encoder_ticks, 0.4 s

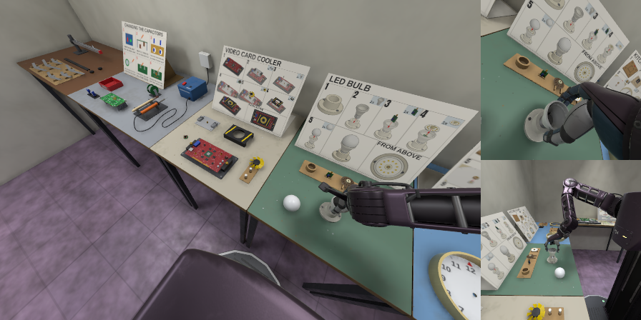R joints 115 29 -141 133 44 -68 133, 431 -118 82, -1 0 -100, 97 -26 -1, 54, tips 13 6 105, 20 73 105, 5 73 105, -8 35 50, -18 34 45. Torso joints 615. Base. Camera 114 38 548, 50 32 -80, 54 -84 0
3351,2378,440,3557,2546,1274,3559,54,13,6,105,20,73,105,5,73,105,-8,35,50,-18,34,45,615,0,0,2048

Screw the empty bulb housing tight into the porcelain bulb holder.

3336,2606,456,3499,2518,1688,2810,54,12,6,105,20,73,105,5,73,105,-8,35,52,-18,34,47,615,0,0,2048
